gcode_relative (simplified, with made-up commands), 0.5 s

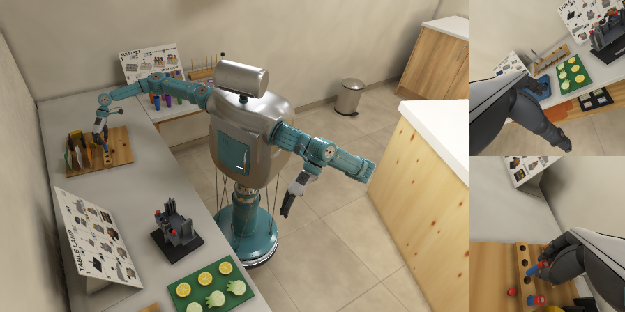R 458 -624 111, 0 0 -100, 95 32 0, 11, tips 15 32 124, 24 58 126, 7 58 126. L 309 420 302, 0 0 -100, -100 0 0, 96, tips 15 12 123, 21 -106 124, 4 -106 125. Base. Camera 992 698 1129, -59 -47 -66, -65 76 3

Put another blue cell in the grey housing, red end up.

T1 G91 G1 X24.6 Y122.1 Z34.5 A0.4 B-0.3 C-3.4 S0.0
T1 M100 (thumb) 0.1 2.7 -0.9
T1 M100 (index) 0.1 -1.3 -0.6
T1 M100 (middle) 0.1 -2.0 -0.1
